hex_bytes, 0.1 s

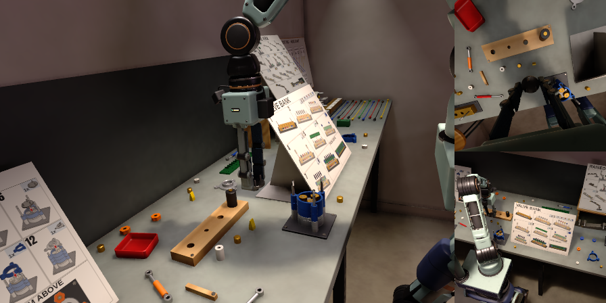R 26 255 595, -1 100 0, 51 1 86, 44. Base. Camera 411, -4 31 95, 99 12 0

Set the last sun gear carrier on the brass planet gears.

7378C87CB800800800C13800800800
